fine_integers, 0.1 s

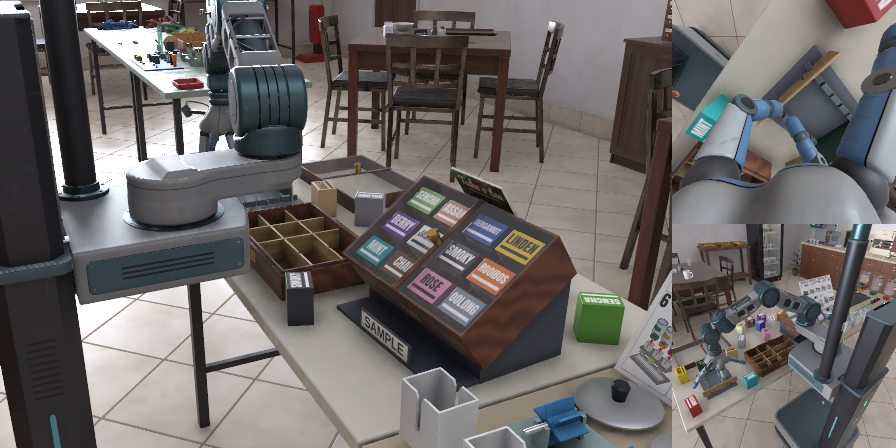R 295 500 93, 0 0 -100, 100 0 0, 13, tips 0 -16 157, 126 0 136, 0 16 157, -126 0 136. Base. Camera -166 -1065 594, 40 84 -37, 90 -43 1
29544,49958,9317,22178,22229,-77,1296,0,-1570,15724,12613,0,13571,0,1626,15694,-12591,0,13583,0,0,0

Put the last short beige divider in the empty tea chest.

29606,49919,9270,22165,22275,5,1297,0,-1615,15705,12600,0,13585,0,1633,15693,-12617,0,13573,0,1,-3
